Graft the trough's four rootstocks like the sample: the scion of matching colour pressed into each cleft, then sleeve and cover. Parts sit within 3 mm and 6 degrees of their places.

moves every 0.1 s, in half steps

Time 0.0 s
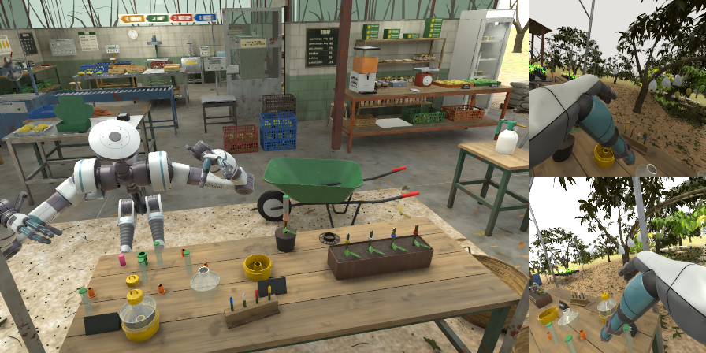C526 R294684508583556506535457416119t521486652i530630654m506630655e176747577 L439668588502556417414543527119t521513652i530370654m506370654e463731707

hold
R500498500 L500498500
R501490501e497488503 L500490500e500494497
R500480503e494476505 L500482503e499488496
R499472501e493466507 L500472503e497480497
R499468501e495460507 L500466503e497472500
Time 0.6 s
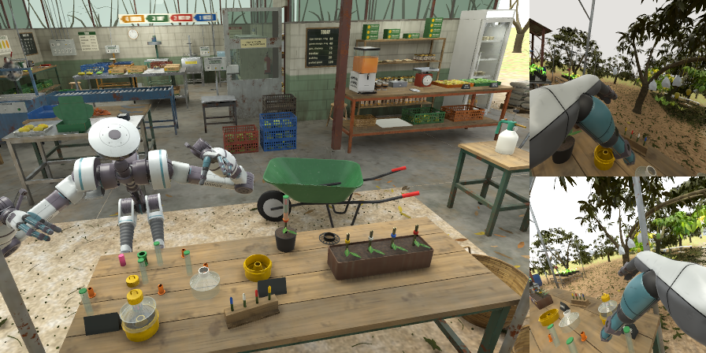C526 R294680508583555506535457417119t521486652i530630654m506630655e175742577 L439664589502556417414543527119t521513652i530370654m506370654e463728706

R500458500e495452507 L499460501e497462500
R500452500e497448505 L500454500e499456501
R500448500e498444504 L500446500e501448501
R500442500e499442501 L500440500e501440501
R499444501e499446501 L500446500e501446501
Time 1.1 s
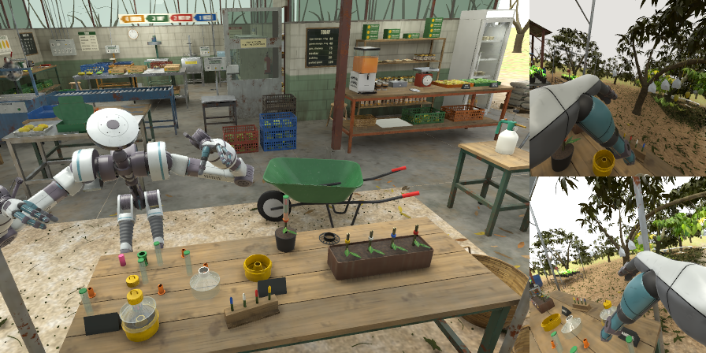C526 R294667508583555506535457417119t521486652i530630654m506630655e175728578 L439651589502556417414543527119t521513652i530370654m506370654e463715706

R499452501e498452504 L500454500499500499500e500456503
R500462500e498458507 L500460500e499464501
R501460499499500499500e498456504 L500460500e497462500
R501458499e500456503 L500456500e500458500
R500458500e500456503 L500458500e500458500
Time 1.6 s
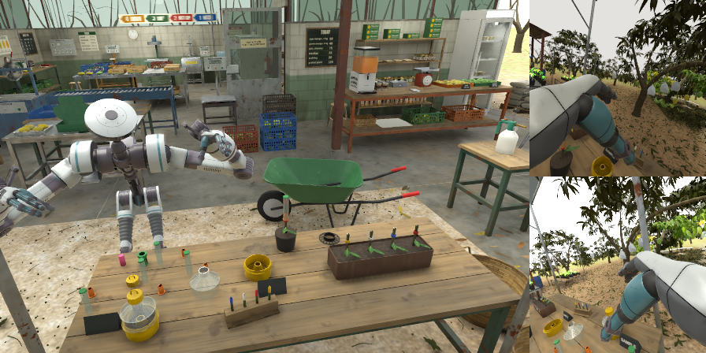C526 R294655508583555506535457417119t521486652i530630654m506630655e174716579 L439639589502555417414544527119t521513652i530370654m506370654e463703707

R499458501e500456503 L500460500e499462499
R500456500e501454501 L501458501e499460499
R500456500e501454501 L501456501e499458499
R500458500e500456503 L500458500e499460499
R500458500e500454503 L500456500e499458499
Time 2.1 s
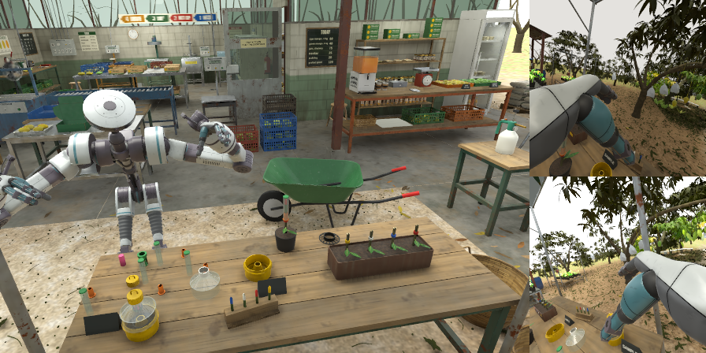C526 R294643509583555506535457417119t521486652i530630654m506630655e175704580 L439628589502555417414544527119t521513652i530370654m506370654e463693706

R500458500e500454503 L499456501e499460499
R500454500e500452503 L499454501e499458499
R500452500499500501500e500450503 L500454500499500501500e499458499
R499452501e498450504 L501454501e497460497
R499458501e498454507 L500460500e496466496
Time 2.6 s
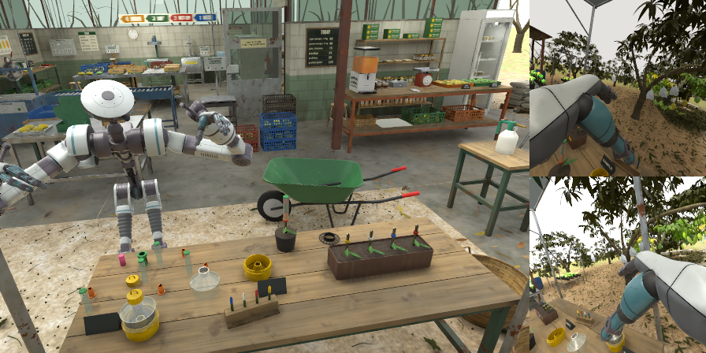C526 R294631509583555506535456417119t521486652i530630654m506630655e175691581 L439616589502555416414544527119t521513652i530370654m506370654e463681706

R500456500e500452506 L500456500e496460496
R500454500e500450506 L500452500e496458496
R500454500e499450508 L500454503e496462496
R499454501e499448508 L500454503e493464495
R500454500e499448511 L500454503e493464495
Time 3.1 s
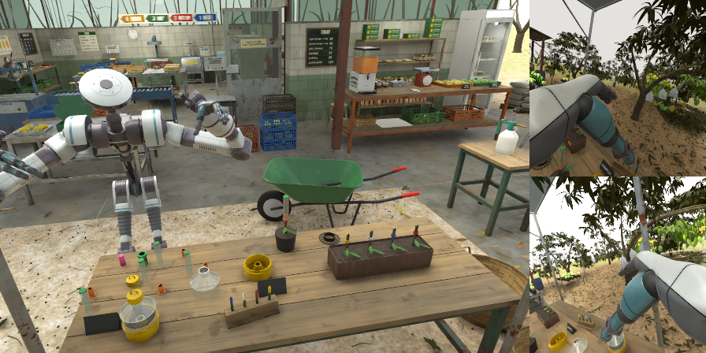C526 R294619509583555506535456417119t521486652i530630654m506630655e175678582 L439604590502555416414544527119t521513652i530370654m506370654e462671705

R501454501e499446511 L500454500e492464494
R501454501e498446513 L500456500e491464492
R500456500e499446514 L500458500e491466492
R499462499e500450516 L500462500e488472492
R501470499e500454518 L500468497e485478492
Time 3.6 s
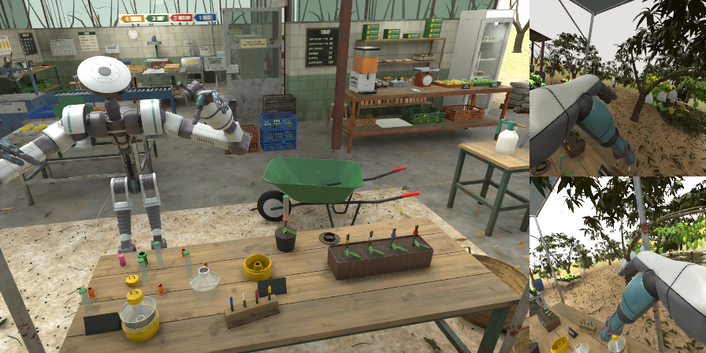C526 R294608509583555506535456417119t521486652i530630654m506630655e175664586 L438593590502555416414544527119t521513652i530370654m506370654e459663703

R501482499e500458521 L500478497e482486495
R502490496e500470516 L502488496e485494492
R500498494503500500500e499486508 L502498496503500500500e489502488
R500510494 L500506494e494506487
hold
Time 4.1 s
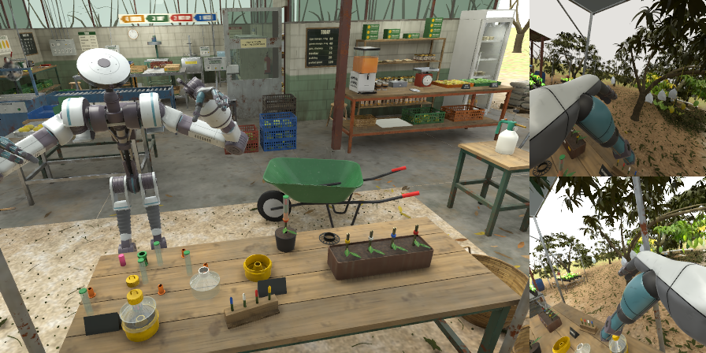C526 R294606508583555507535458416119t521486652i530630654m506630655e175658589 L439590588501556417414543528119t521513652i530370654m506370654e455662701

hold
hold
hold
L501496501 B500501501
B502503502
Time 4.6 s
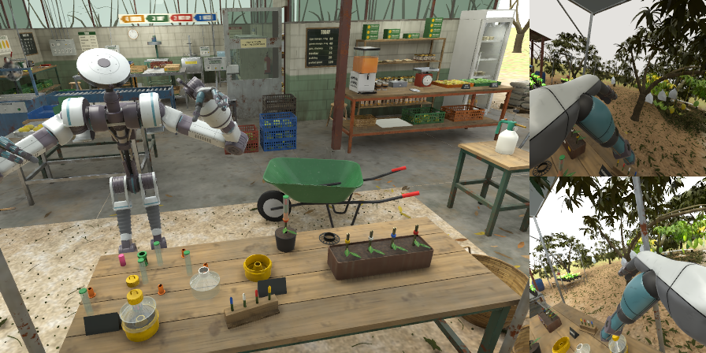C526 R294606508583555507535457417119t521486652i530630654m506630655e175658589 L439590589502556417414543527119t521513652i530370654m506370654e456662701

R503498500 B504505503
B505507505
B506510507
B508512509
B510515510
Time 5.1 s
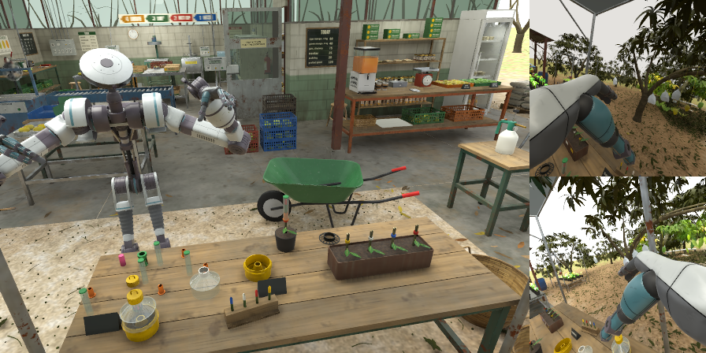C526 R303606507583555508537457417119t521486652i530630654m506630655e182658585 L446590590503556417414543526119t521513652i530370654m506370654e460662702

B511517512
B512519513
B514521514
B515523516
B516525517
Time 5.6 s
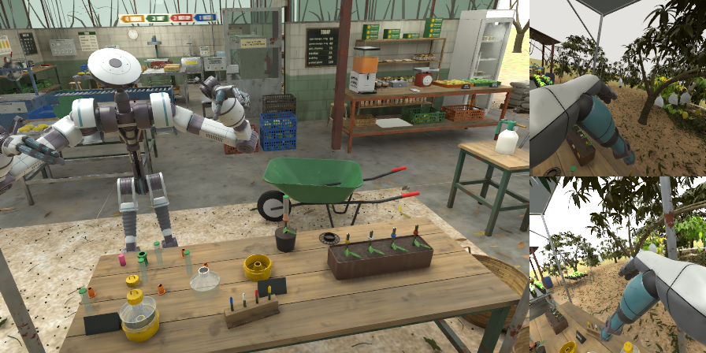C526 R325606504582555512541457419119t521486652i530630654m506630655e200658576 L463590594507556417412543521119t521513652i530370654m506370654e472662707

B517527519
L501500501 B519529520
B520530521
B521532522
B521534523
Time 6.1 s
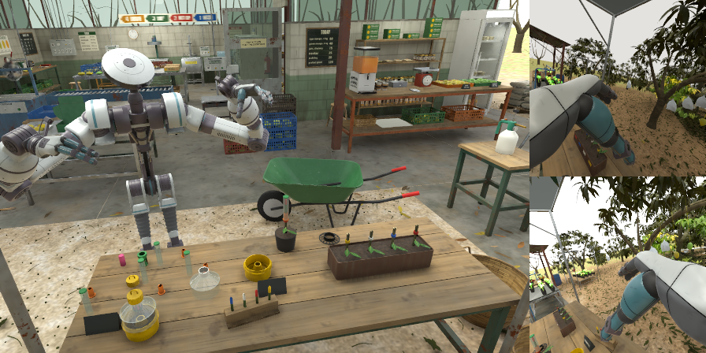C526 R357606501581555519547457423119t521486652i530630654m506630655e227658564 L488590602514556418411543515119t521513652i530370654m506370654e489662715

B522535524
B523536525
B524538526
B525539527
B526540528
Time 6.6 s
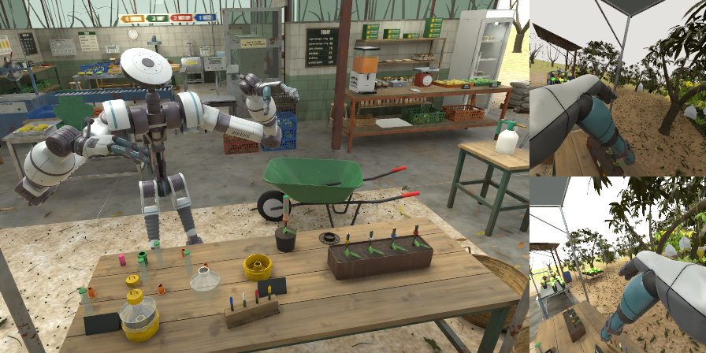C526 R398606502579555526554457427119t521486652i530630654m506630655e262658553 L519590615521556420410543506119t521513652i530370654m506370654e509662728

B526540528
B526541528
B526541528
R499498501 B526542529
B527542529
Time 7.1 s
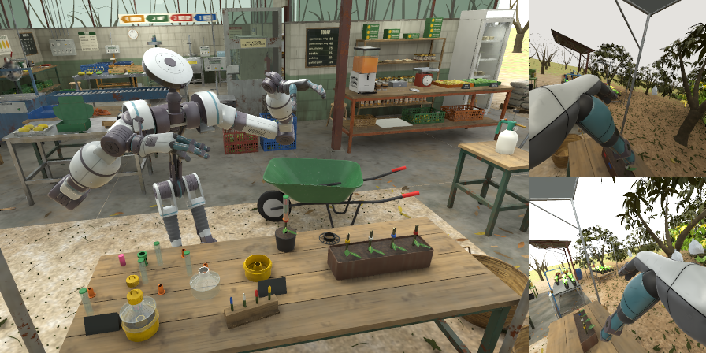C526 R443606508576555534561457433119t521486652i530630654m506630655e303658544 L551590632529556422410543497119t521513652i530370654m506370654e530662743

B527543530
B527543529
B527542529
B527542529
B526542529
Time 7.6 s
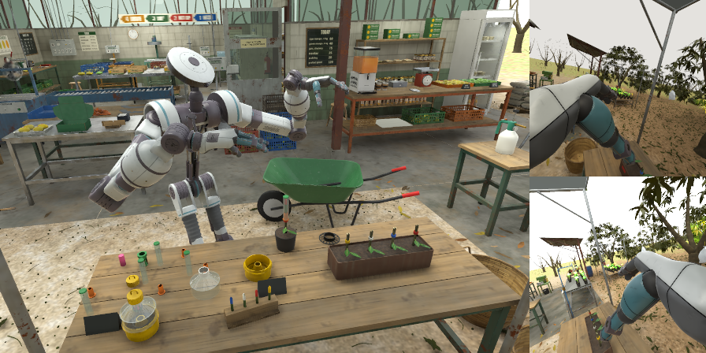C526 R489606518572555542568457440119t521486652i530630654m506630655e345658539 L583590653538556426411543487119t521513652i530370654m506370654e549662762

B526541528
B525540528
B525539527
B525539527
B524538526
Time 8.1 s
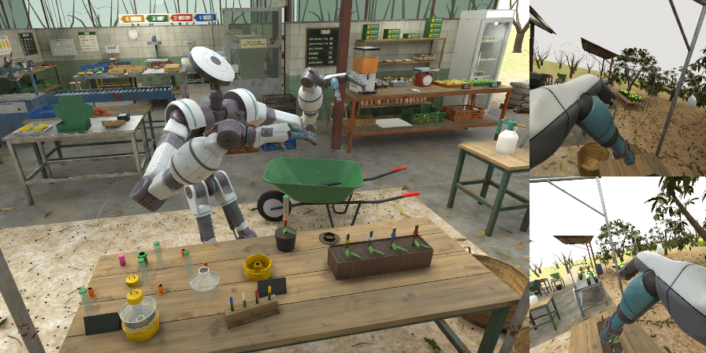C526 R530606532567555549574457447119t521486652i530630654m506630655e386658538 L611590677545556430412543478119t521513652i530370654m506370654e566662781

B523536525
B522534524
B521533523
B521532522
B520531521
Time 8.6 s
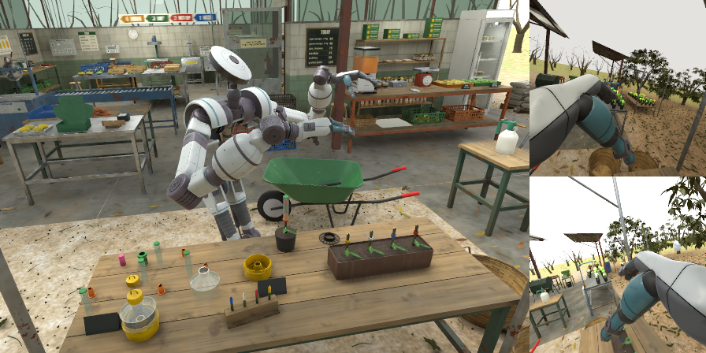C526 R565606548563555555578457454119t521486652i530630654m506630655e420658541 L632590699551556434415543471119t521513652i530370654m506370654e579662799

B519529520
B517527518
B516525517
B515522516
B513520515
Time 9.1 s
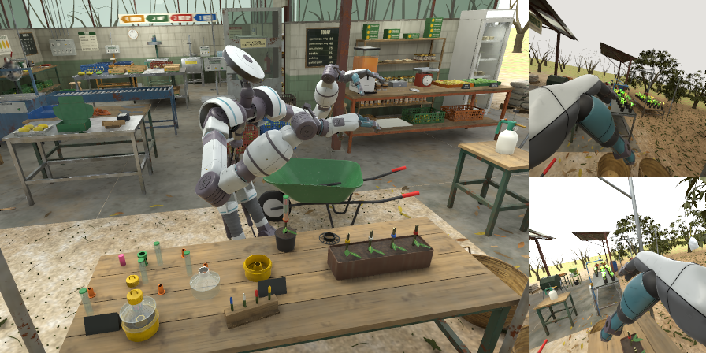C526 R589606561559555559581457459119t521486652i530630654m506630655e447658546 L647590716555556438417543465119t521513652i530370654m506370654e587662813

B512518513
B511517511
B509515509
B508512508
B506509507
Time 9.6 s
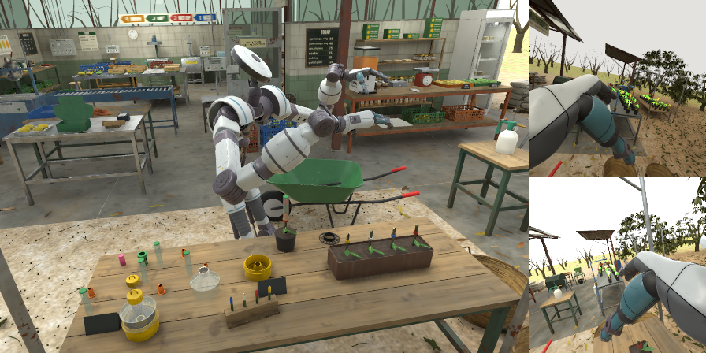C526 R605606571556555561582457463119t521486652i530630654m506630655e462658549 L657590729557556440418543462119t521513652i530370654m506370654e592662822

B505507505
B503505503
hold
hold
hold
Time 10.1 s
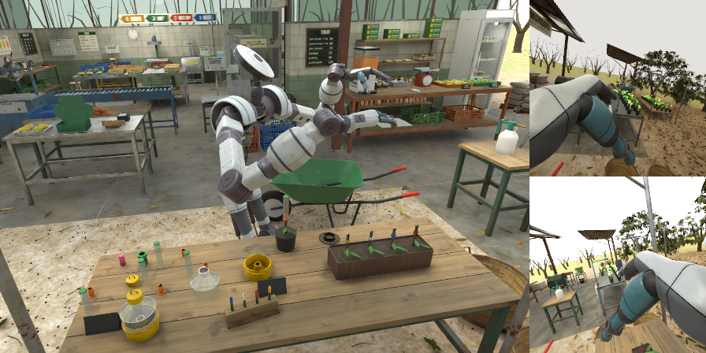C526 R609606574556555562583457464119t521486652i530630654m506630655e466658550 L658590732558556441419543461119t521513652i530370654m506370654e593662824

hold
hold
hold
hold
hold
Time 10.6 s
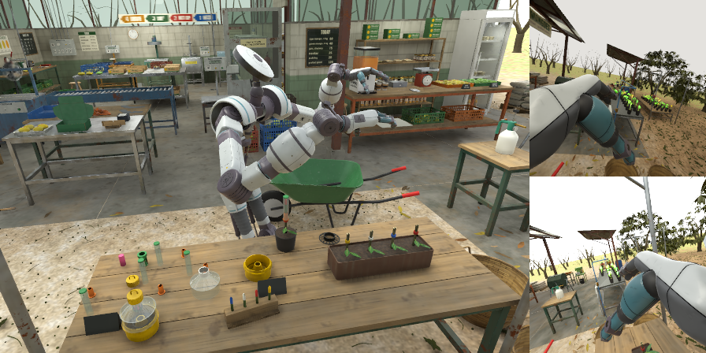C526 R609606574556555562583457463119t521486652i530630654m506630655e466658550 L658590731558556441419543461119t521513652i530370654m506370654e593662824

Ri501500500m501500500
Ri503500500m502500500
Rm503500500
Ri503501500
hold
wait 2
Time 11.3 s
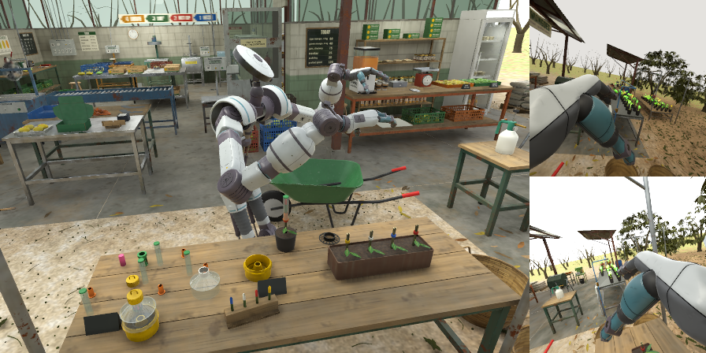C526 R609606574556555562583457464119t521486652i534630653m509630655e466658550 L658590731558556441419543461119t521513652i530370654m506370654e593662824

Ri500497501
R496500498506500500500t500503501i500494501m500496500
R492500497513500502500t500507501i500491501m500493500
R488502495522502504500t500510501i500490500m500490500
R483502493531502508500t500511501i500490500m500489500
R479504494535502509500t500510500i500489500m500489500
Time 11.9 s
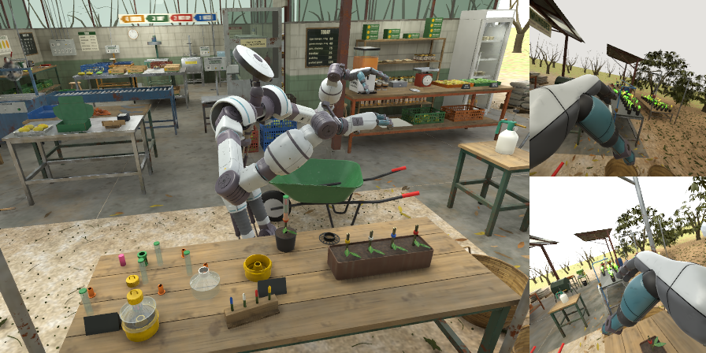C526 R606606573555547569584466457102t522496653i534617655m509620654e463660551 L658590731558556441419543461119t521513652i530370654m506370654e593662824

R478504493536502508500t500511500i500489500m500489500
R478506493538502507500t500511500i500489500m500489500
R478504490538502507500t500511500i500489500m500489500
R479504492538500507500t500511500i500489500m500488500
R479506492538500509500t500510500i500489500m500488500
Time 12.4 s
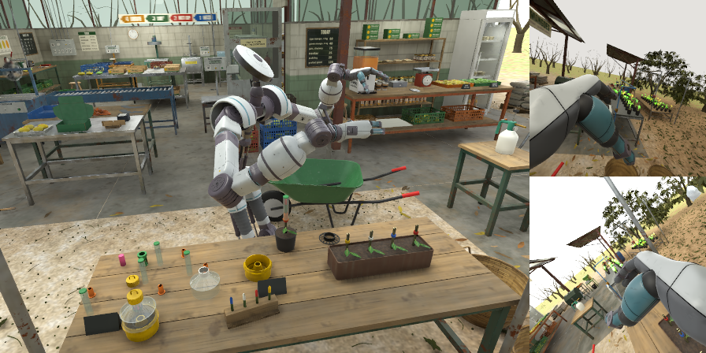C526 R600606572554525581584488447069t522512653i534600655m509603655e456663551 L658590731558556441419543461119t521513652i530370654m506370654e593662824

R479506492538502509500t500509500i500489500m500488500
R478506490538502509500t500509500i500489500m500489500
R479508489538502509500t500509500i500489500m500489500
R481506487536502511500t500510500i500494500m500489500
R481508487536502511500t500510500i500494500m500495500
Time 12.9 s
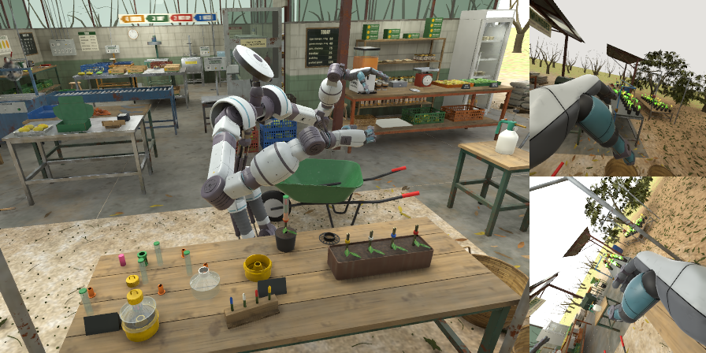C526 R595606569554501584583514446038t522526654i534584655m509585655e448666552 L658590731558556441419543461119t521513652i530370654m506370654e593662824

R480510486536502511500t500510500i500496500m500495500
R481510485536502511500t500503499i500495499m500497499
R481510485536502511500t501514496i499490498m500490497
R481512485536502511500t500501500i500499500m500499500
R483512483537502512500t500505499i500499500m500499500
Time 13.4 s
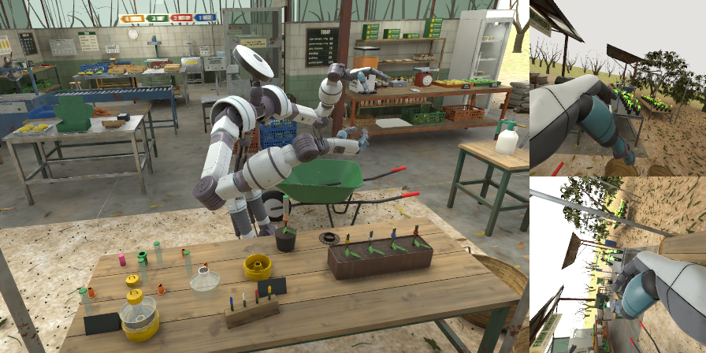C526 R590608565557479579579539453015t522540651i533575654m509576653e439666553 L658590731558556441419543461119t521513652i530370654m506370654e593662824

R481512482537502512500t501513497i499496499m500495499
R481514482535502512500t500498501i500503501m500502501
R483516483535504512500
R484516482536504514500i501505501
R483518481536504514500
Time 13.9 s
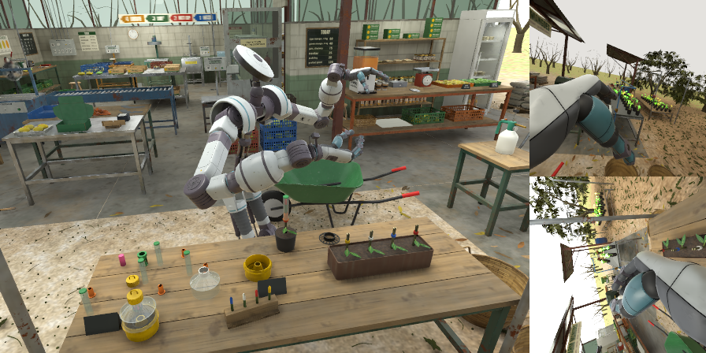C526 R586611560562462569573559466020t522539653i533579655m509579654e429664554 L658590731558556441419543461119t521513652i530370654m506370654e593662824

R483518478536504514500
R483520481536504514500
R483520481536504514500
R484522479534504515500
R484522479533504513500
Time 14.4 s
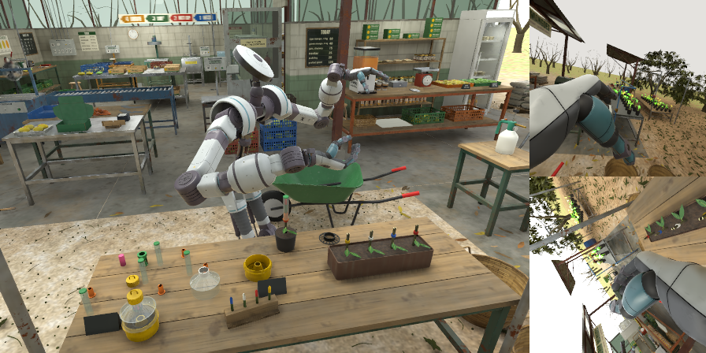C526 R581616553571450549563577489023t522536653i534579655m509580655e420660555 L658590731558556441419543461119t521513652i530370654m506370654e593662824

R484524479535504512500
R483526481534506515500
R481526479534506515500
R481526479533508516500
R481534479533508516500
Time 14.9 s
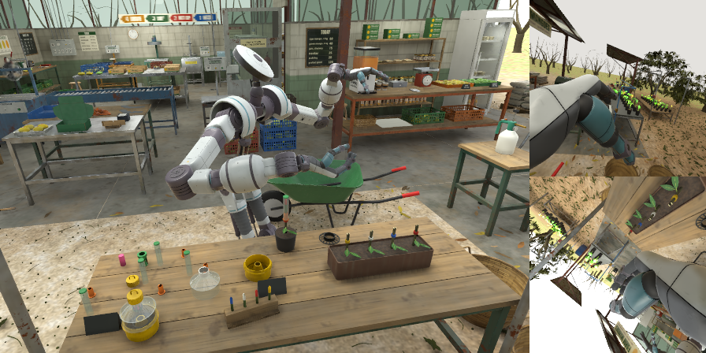C526 R577622547580447528552585512023t522536653i534579655m509580655e411653555 L658590731558556441419543461119t521513652i530370654m506370654e593662824

R481530479533508516500
R483534478534508518500
R483532478533510516500
R481534479533510516500
R481534479533508516500
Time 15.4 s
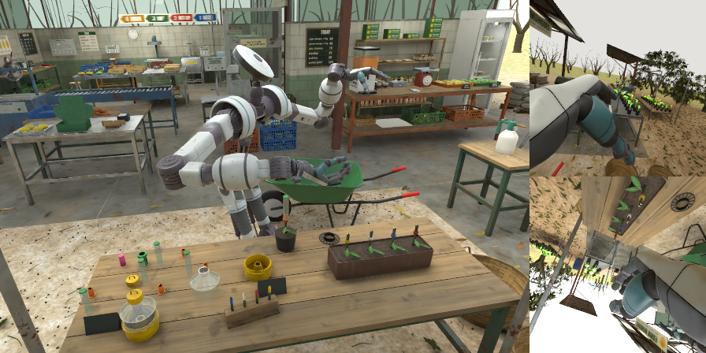C526 R573631540589454505542584534023t522536653i534579655m509580655e403642556 L658590731558556441419543461119t521513652i530370654m506370654e593662824

R480534478533508516500e479446500
R477538477533510516500e480444502
R477538480531512518500e480434502
R476538481530514519500
R476542481530516519500
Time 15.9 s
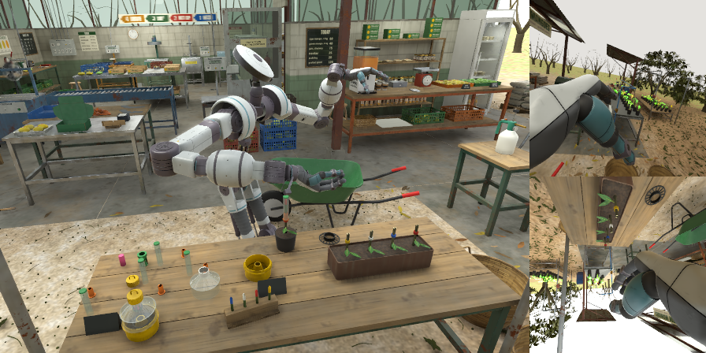C526 R567642534594470485534577554023t522536653i534579655m509580655e398626556 L658590731558556441419543461119t521513652i530370654m506370654e593662824

R473540481528518520500e494402500
R472544480528518520500e498416507
R472542480528518520500e500432506
R472548480530516519500e501448504
R473540478529516517500e504448504
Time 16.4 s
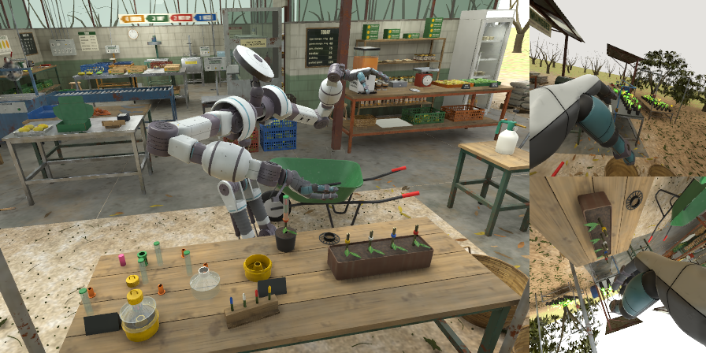C526 R560654528593493464532566568023t522536653i534579655m509580655e397606557 L658590731558556441419543461119t521513652i530370654m506370654e593662824

R472542480528516520500e511444504
R472546480530518522500
R473536478529518517500
R473532478528520513500
R473532478528524507500
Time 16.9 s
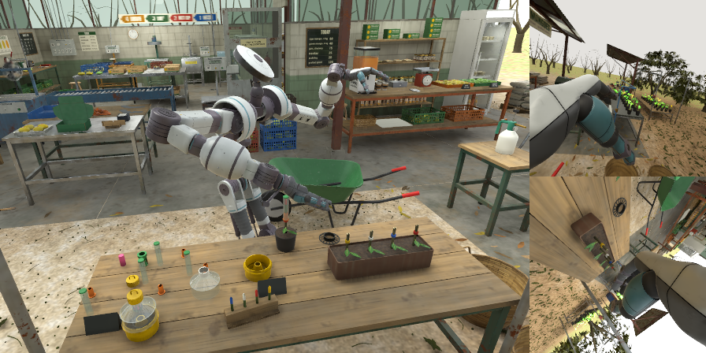C526 R553666522585518451535551579023t522536653i534579655m509580655e400594558 L658590732558556441419543461119t521513652i530370654m506370654e594662824

R474528477527528503500
R474526477525528502500
R476522479524528500500
R476520479526530499500
R477520480523528499500
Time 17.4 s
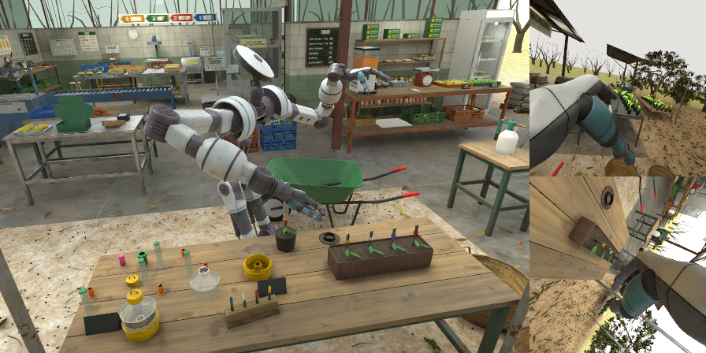C526 R545673515570532437555533577023t522536653i534579655m509580655e398593559 L658590731558556441419543461119t521513652i530370654m506370654e594662824

R485512486516518500500
R496506496506506500500
R500500500
hold
R499500499500502500500
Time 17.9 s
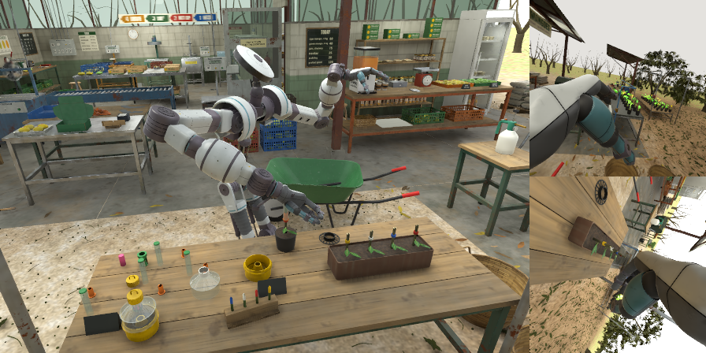C526 R543675513565536434561527575023t522536653i534579655m509580655e398593559 L658590731558556441419543461119t521513652i530370654m506370654e594662824

R491508490510512499500
R481516482520522498500
R476520476526528499500
R474520477526530499500
R474522477524530500500
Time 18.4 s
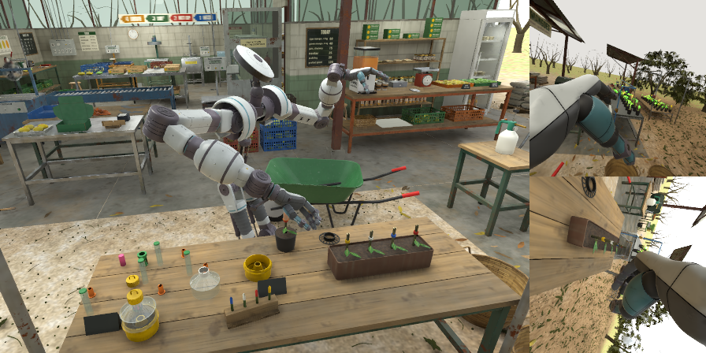C526 R538679508553547429574515565023t522536653i534579655m509580655e397593560 L658590731558556441419543461119t521513652i530370654m506370654e594662824

R476522479524530500500
R474520480526530499500
R473520481524530497500
R473520481523530496500
R474520483522530494500
